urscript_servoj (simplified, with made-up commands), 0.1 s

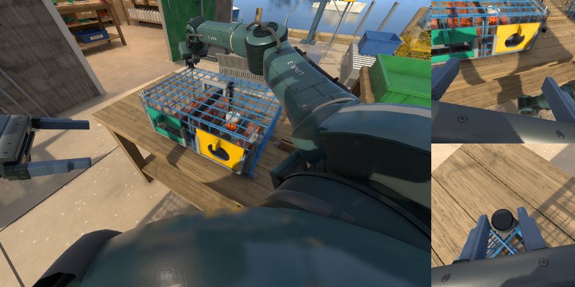R joints 101 31 -115 34 -85 45 23, 762 -424 231, 67 -19 -72, -26 -96 0, 37. L joints 48 30 -28 106 -76 82 -39, 424 40 271, -11 -89 -44, -99 13 -2, 110. Torso joints 311. Base. Head -38 48. Camera 91 -49 497, 53 -41 -74, -62 -79 0
right: servoj([1.7558, 0.5387, -1.9991, 0.6010, -1.4899, 0.7879, 0.4077])
right: rq_move(169)
left: servoj([0.8425, 0.5315, -0.4906, 1.8574, -1.3215, 1.4370, -0.6886])
left: rq_move(0)
set_torso([0.311])
set_base([0.000, 0.000, 0.0000])
set_head([-0.6631, 0.8374])

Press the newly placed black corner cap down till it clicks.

right: servoj([1.7739, 0.5328, -1.9891, 0.5860, -1.4826, 0.8132, 0.3883])
